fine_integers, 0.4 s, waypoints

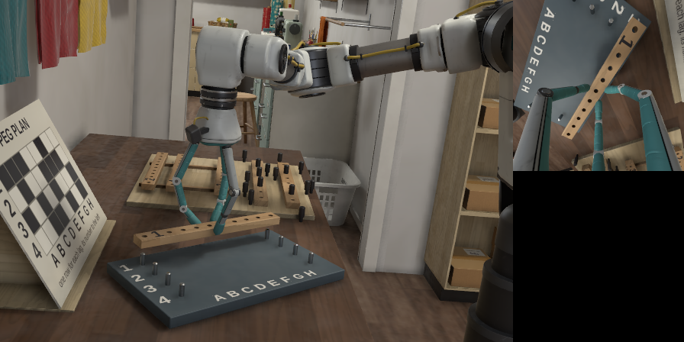R 553 17 69, 0 0 -100, 64 -77 0, 30, tips 0 -26 200, 16 11 199, -17 10 199. Base. Camera 471 1026 453, 1 -96 -27, -100 -3 9
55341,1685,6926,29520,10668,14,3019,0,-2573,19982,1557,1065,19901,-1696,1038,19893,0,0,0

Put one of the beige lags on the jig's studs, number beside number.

55331,1711,6403,29533,10687,35,1508,0,-1538,19684,1324,321,19787,-1521,459,19783,-1,18,1
